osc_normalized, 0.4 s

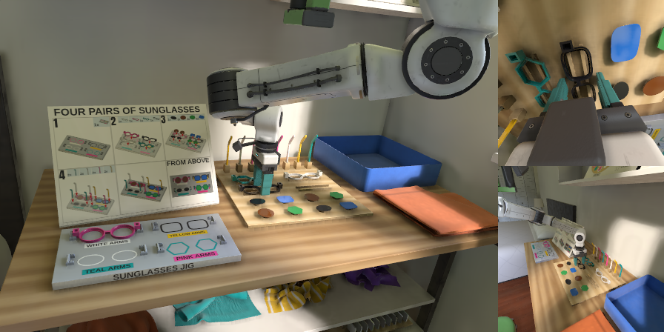R 806 120 31, 0 0 -100, -99 -11 0, 57. Base. Camera -172 419 508, 90 -23 -37, -21 -97 9

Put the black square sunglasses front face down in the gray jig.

[0.000, 0.000, 0.000, 0.000, 0.000, 0.000, 0.16, 0.000, 0.000, 0.000]
